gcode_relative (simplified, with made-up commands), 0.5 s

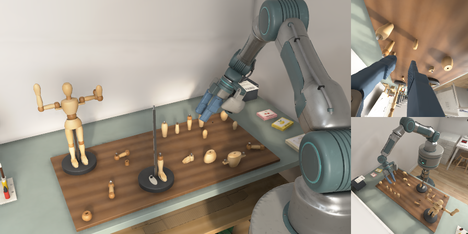R 686 73 106, -1 55 -83, -99 -11 -5, 32. Camera -488 466 844, 83 -20 -51, -23 -97 0

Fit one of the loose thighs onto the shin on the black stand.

G91 G1 X60.2 Y-44.3 Z-14.8 A0.1 B-1.5 C3.4 S31.7
